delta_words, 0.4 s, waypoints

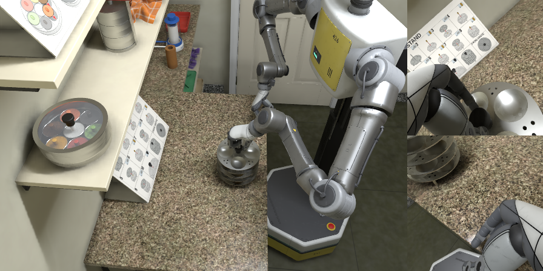R 259 1232 1111, 53 72 -44, -85 47 -25, 13, tips 15 30 134, 16 72 136, 7 47 80, -11 44 71. L 96 1105 858, 0 100 0, 96 0 -28, 14, tips 15 -29 134, 16 -71 135, 7 -47 77, -11 -43 68. Base. Camera 2141, -3 77 64, 100 4 0

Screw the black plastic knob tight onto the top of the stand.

R right 0 close 1t500500500i500500500m500500500r500500500 L down 5 cw 23 close 14t502477493i504524492m500500495r500499495 B500500500
